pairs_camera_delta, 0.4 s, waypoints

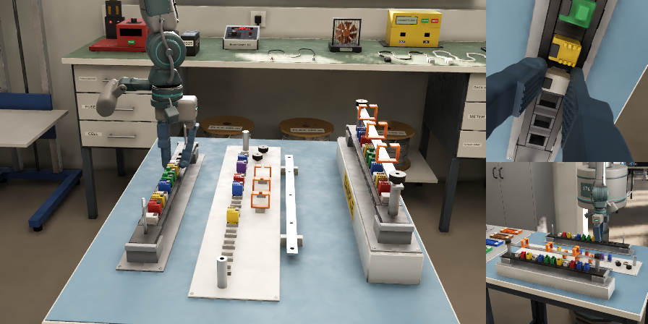R -158 3 1200, -1 93 37, -100 -3 5, 21. Base. Camera 504, 1 -93 -38

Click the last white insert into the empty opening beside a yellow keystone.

position x=-1 y=+0 z=+0 rotation rx=+0.0 ry=-0.1 rz=-0.1 grip=+10 | base forward=+0 left=+0 turn_left=+0.0
